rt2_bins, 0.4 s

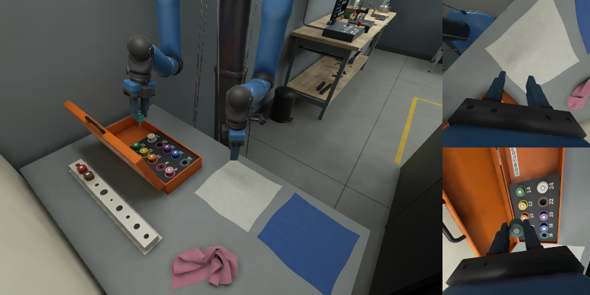R 446 -147 242, 26 -9 -96, -92 28 -27, 31. L 396 210 152, 0 0 -100, 90 43 0, 45. Base. Camera 937 364 701, -68 -25 -69, -38 92 4

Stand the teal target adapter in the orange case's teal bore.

0 121 183 95 136 151 128 255 128 128 128 128 128 128 133 128 128 128
